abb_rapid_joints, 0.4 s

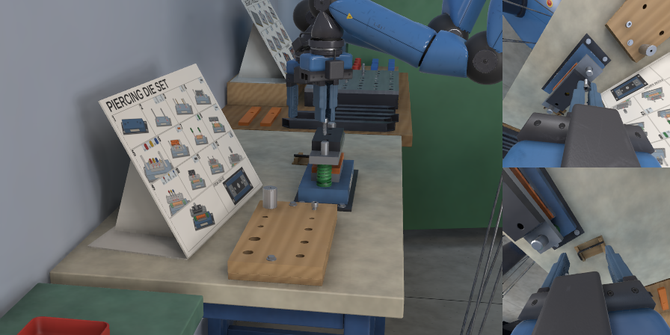R joints -7 15 91 0 -105 -55, 520 -160 133, 0 -1 -100, 88 -47 0, 70. L joints -20 16 98 0 -114 135, 494 66 180, 0 0 -100, 91 42 0, 11. Torso joints 835. Base. Camera 579 1573 513, 4 -96 -28, -100 -4 -1
T_ROB_R: MoveAbsJ [-7.4,14.7,90.7,-0.4,-105.5,-54.5], vmax, fine, tool0;
T_ROB_R: g_MoveTo 70.0;
T_ROB_L: MoveAbsJ [-20.0,15.8,97.7,-0.3,-113.6,134.6], vmax, fine, tool0;
T_ROB_L: g_MoveTo 10.8;
Set_torso [835.2];
Set_base [0.0,0.0,0.0];

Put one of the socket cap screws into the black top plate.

T_ROB_L: MoveAbsJ [-22.7,15.5,96.1,-0.1,-111.4,144.4], vmax, fine, tool0;
T_ROB_L: g_MoveTo 0.0;
Set_base [-0.1,0.0,0.0];
